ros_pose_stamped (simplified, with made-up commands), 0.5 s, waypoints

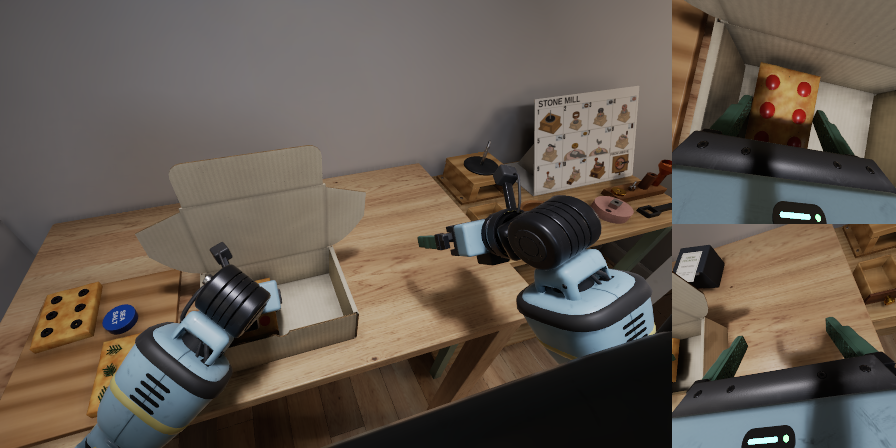R 432 -346 176, 71 0 -70, -1 -100 0, 110. L 471 37 60, 54 0 -84, -1 -100 -1, 86. Base. Camera 96 -23 585, 70 -21 -68, -28 -96 0
right_pose: {position: {x: 0.4321, y: -0.3457, z: 0.1757}, orientation: {x: -0.922, y: 0.003, z: -0.387, w: 0.001}}
right_gripper: {position: 0.1100}
left_pose: {position: {x: 0.4706, y: 0.0370, z: 0.0597}, orientation: {x: -0.959, y: 0.005, z: -0.282, w: 0.003}}
left_gripper: {position: 0.0862}
base: {forward: 0.0000, left: 0.0000, turn_left: 0.000}

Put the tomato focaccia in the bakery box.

right_pose: {position: {x: 0.4321, y: -0.3459, z: 0.1758}, orientation: {x: -0.922, y: 0.003, z: -0.387, w: 0.001}}
left_pose: {position: {x: 0.4711, y: 0.0367, z: 0.0308}, orientation: {x: -0.959, y: 0.005, z: -0.282, w: 0.002}}
left_gripper: {position: 0.1052}
base: {forward: -0.0001, left: 0.0000, turn_left: 0.000}
